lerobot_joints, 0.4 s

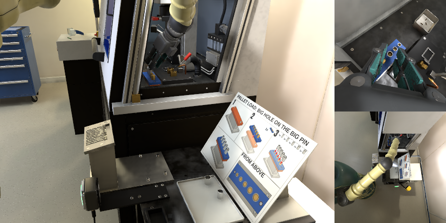R joints 113 -12 43 64 6 -40 101, 795 395 369, -11 65 -75, 98 18 0, 26. Torso joints 784. Camera 205 -518 630, 53 74 -41, 81 -59 0
{"j1.pos": 112.6, "j2.pos": -12.3, "j3.pos": 43.5, "j4.pos": 64.3, "j5.pos": 6.2, "j6.pos": -40.3, "j7.pos": 101.2, "grip.pos": 23, "t1.pos": 783.9}

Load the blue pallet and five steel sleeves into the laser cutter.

{"j1.pos": 114.5, "j2.pos": -4.0, "j3.pos": 43.3, "j4.pos": 71.8, "j5.pos": 4.0, "j6.pos": -40.2, "j7.pos": 98.3, "grip.pos": 28, "t1.pos": 783.6}
